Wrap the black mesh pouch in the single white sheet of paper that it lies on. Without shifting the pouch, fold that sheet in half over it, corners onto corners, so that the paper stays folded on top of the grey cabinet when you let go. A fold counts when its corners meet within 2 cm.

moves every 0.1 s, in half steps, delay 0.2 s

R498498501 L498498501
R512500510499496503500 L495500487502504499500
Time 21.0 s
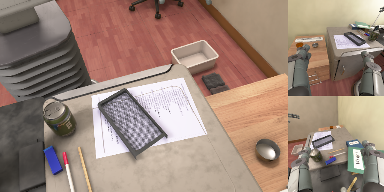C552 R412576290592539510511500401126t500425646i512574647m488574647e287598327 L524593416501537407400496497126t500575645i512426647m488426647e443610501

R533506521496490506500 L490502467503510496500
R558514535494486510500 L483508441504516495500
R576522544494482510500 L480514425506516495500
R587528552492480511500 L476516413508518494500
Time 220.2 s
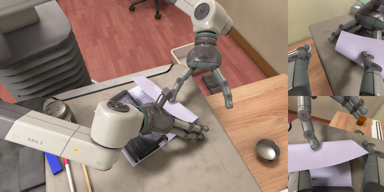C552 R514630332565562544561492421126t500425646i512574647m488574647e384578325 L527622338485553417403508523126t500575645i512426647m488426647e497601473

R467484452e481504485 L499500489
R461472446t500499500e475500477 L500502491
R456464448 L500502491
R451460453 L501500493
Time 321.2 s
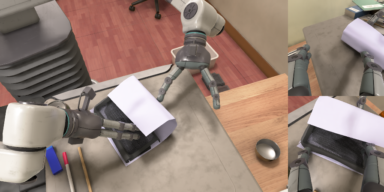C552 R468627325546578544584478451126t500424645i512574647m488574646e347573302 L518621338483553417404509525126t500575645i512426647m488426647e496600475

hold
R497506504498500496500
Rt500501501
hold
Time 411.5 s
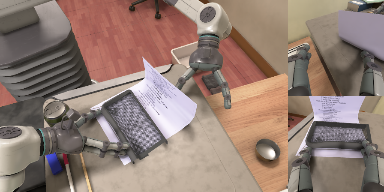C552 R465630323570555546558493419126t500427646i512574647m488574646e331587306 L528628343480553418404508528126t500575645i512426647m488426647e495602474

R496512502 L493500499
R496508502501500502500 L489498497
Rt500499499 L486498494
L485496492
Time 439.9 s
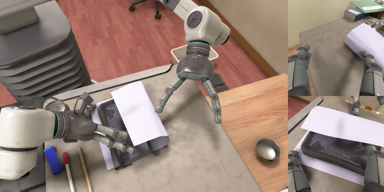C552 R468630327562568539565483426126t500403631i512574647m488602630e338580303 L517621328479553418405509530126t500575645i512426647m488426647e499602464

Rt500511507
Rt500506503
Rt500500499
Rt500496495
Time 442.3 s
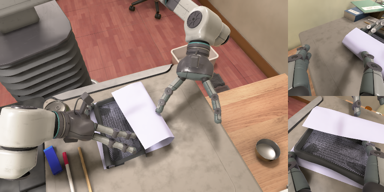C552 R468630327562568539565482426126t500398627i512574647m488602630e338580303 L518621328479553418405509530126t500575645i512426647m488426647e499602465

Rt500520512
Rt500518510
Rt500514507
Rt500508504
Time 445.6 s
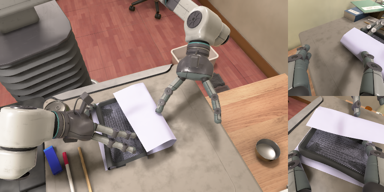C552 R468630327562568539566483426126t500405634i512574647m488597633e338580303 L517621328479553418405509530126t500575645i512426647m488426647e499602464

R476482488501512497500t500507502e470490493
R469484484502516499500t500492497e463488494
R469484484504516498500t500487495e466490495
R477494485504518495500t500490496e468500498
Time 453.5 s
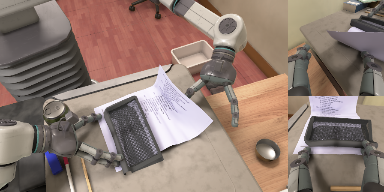C552 R463631317573561532544494410126t500425645i512574647m488574647e328582303 L531629332468553421410509543126t500575645i512426647m488426647e500602458

hold
hold
hold
hold
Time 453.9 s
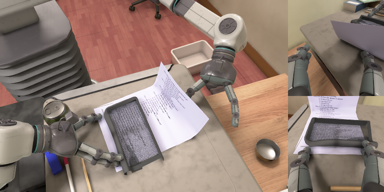C552 R463631317573561532544494410126t500425645i512574647m488574647e328582303 L531629332468553421410509543126t500575645i512426647m488426647e500602458

hold
hold
Rt500504502
hold
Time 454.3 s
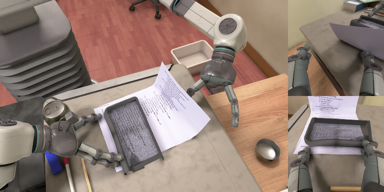C552 R463631317573561532544494410126t500425645i512574647m488574647e328582303 L531629332468553421410509543126t500575645i512426647m488426647e500602458

hold
Rm500498501
hold
hold
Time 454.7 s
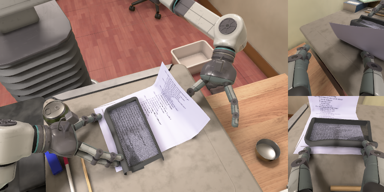C552 R463631317573561532544494410126t500425646i512574647m488574647e328582303 L531629332468553421410509543126t500575645i512426647m488426647e500603458

hold
R496496500
R496486497494500496500
R505474484481498494500t500503501
R514468470470494490500t500499499m500501500
R520474469477488494500t500497498
R522490473490482498500m500501499
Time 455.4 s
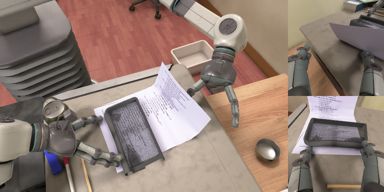C552 R464628315574561527545486412126t500428647i512574647m488572647e327580302 L531629332468553421410509543126t500575645i512426647m488426647e500603458

R526496476496478502500
R527500477499476503500t500499500
R526500485505476504500
R519508493508478507500e562520520
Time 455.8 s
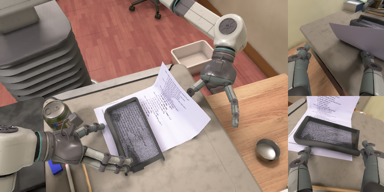C552 R470626310571563532556479420126t500425645i512574647m488573647e333580302 L531629332468553421410509543126t500575645i512426647m488426647e500602458

R511516499511486508500e551530526
R503522501512494510500e540532525
R498516501
hold
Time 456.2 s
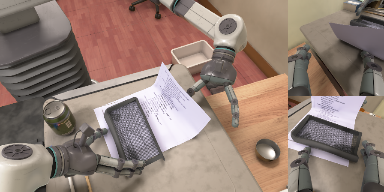C552 R473628308563564544566485427126t500425645i512574647m488574646e345584306 L531629332468553421410509543126t500575645i512426647m488426647e500603458

hold
hold
hold
hold
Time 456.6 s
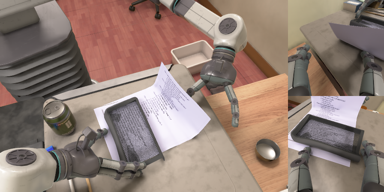C552 R473630308561564547567490426126t500425645i512574647m488574646e347586307 L531629332468553421410509543126t500575645i512426647m488426647e500603458

hold
R496502502499500498500
Rm500497500
Rm500495501
Rm500494501
Rm500494501
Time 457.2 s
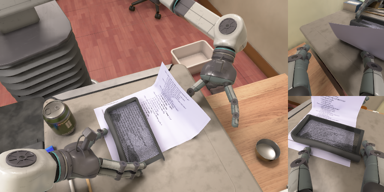C552 R473630308561563547567490426126t500425645i512574647m488572647e347586308 L531629332468553421410509543126t500575645i512426647m488426647e500603458

Rm500494500
Rm500494500
Rm500494500
Rm500493500
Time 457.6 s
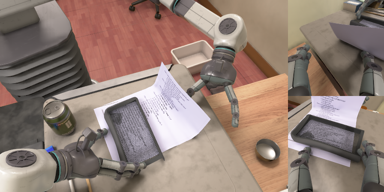C552 R473630308561563547567490426126t500425646i512574647m488563647e347586308 L531629332468553421410509543126t500575645i512426647m488426647e500603458

Rm500493500
Rm500494499
Rm500495499
hold
hold
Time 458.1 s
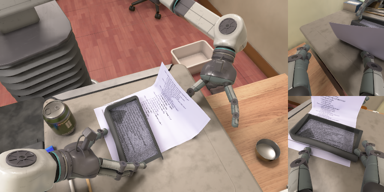C552 R473630308561563547567490426122t500425646i512574647m488555647e347586308 L531629332468553421410509543126t500575645i512426647m488426647e500603458

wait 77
R497484499495500498500t500502500i500498500m500519500
R497470499491502500500t500500499i500501500m500522500
R491466505493514504500t500499500i500501500
R481474516496526509500
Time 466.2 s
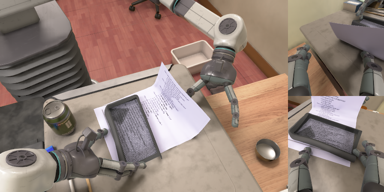C552 R473629308561564547567490427122t500426646i512573647m488556647e347586307 L531629332468553421410509543126t500575645i512426647m488426647e500603458

R477480521498534510500
R478482523500536509500
R484490522503532510500
R489496523505530511500
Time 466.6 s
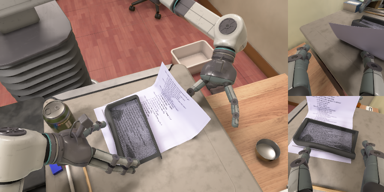C552 R471625309563568537558490419126t500425645i512574647m488574646e340581303 L531629332468553421410509543126t500575645i512426647m488426647e500603458

R492502524507528510500
R492502524507528510500
R493502522505526511500
R493502522505526511500
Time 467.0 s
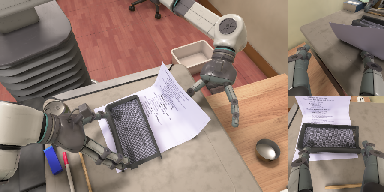C552 R469624314565572522536496407126t500425646i512574647m488574646e336576301 L531629332468553421410509543126t500575645i512426647m488426647e500603458

R496510518507520510500
R497516513508512507500
R497522508
R497520504501500502500
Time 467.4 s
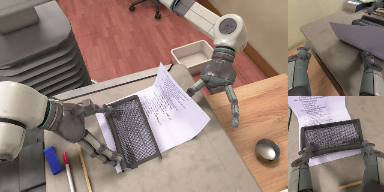C552 R468625318564576515521501402126t500425646i512574647m488574646e337573300 L531629332468553421410509543126t500575645i512426647m488426647e500603458

R498510501
R497502499497498499500
R495502498500494500500
R493500499500492500500
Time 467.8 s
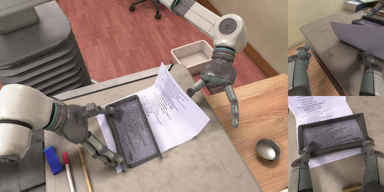C552 R468629319562577515518504402126t500425646i512574647m488575646e338575301 L531629332468553421410509543126t500575645i512426647m488426647e500603458

R492500497502490499500m500498501
R490500498502488499500
R489500497503488501500
R490500498501490502500
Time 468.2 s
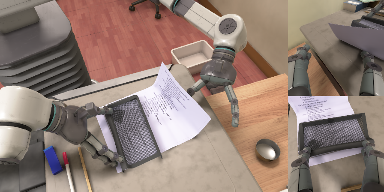C552 R467629319562577517523503403126t500425646i512574647m488575646e338575301 L531629332468553421410509543126t500575645i512426647m488426647e500603458

hold
R496500500502496499500
Rm500498501
hold
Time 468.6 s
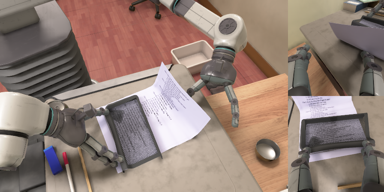C552 R466629318560577521529503404126t500425646i512574647m488575646e337576301 L531629332468553421410509543126t500575645i512426647m488426647e500603458

hold
Rm500497501
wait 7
Rm500497501
hold
hold
hold
hold
hold
hold
Rm500496501
hold
hold
hold
hold
